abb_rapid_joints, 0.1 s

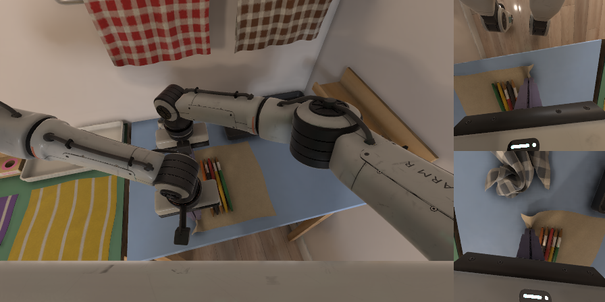R joints 71 -15 -96 47 79 -79 -128, 459 113 16, -4 -1 -100, 22 -98 0, 2. L joints 77 27 -112 121 62 -75 114, 305 85 18, 5 2 -100, -22 98 0, 2. Torso joints 376. Base. Head 0 56. Camera 141 0 573, 56 0 -83, 0 -100 0
T_ROB_R: MoveAbsJ [71.4,-15.3,-96.1,47.3,78.9,-78.7,-127.9], vmax, fine, tool0;
T_ROB_R: g_MoveTo 2.2;
T_ROB_L: MoveAbsJ [77.0,27.0,-111.6,121.4,62.3,-75.0,113.8], vmax, fine, tool0;
T_ROB_L: g_MoveTo 1.9;
Set_torso [376.4];
Set_base [0.0,0.0,0.0];
Set_head [0.0,55.9];

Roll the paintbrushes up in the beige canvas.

T_ROB_R: MoveAbsJ [71.8,-15.2,-96.4,47.6,79.4,-78.6,-127.7], vmax, fine, tool0;
T_ROB_R: g_MoveTo 5.2;
T_ROB_L: MoveAbsJ [77.1,26.9,-111.4,121.5,62.5,-75.1,113.8], vmax, fine, tool0;
T_ROB_L: g_MoveTo 0.0;
Set_base [-0.1,0.0,0.0];
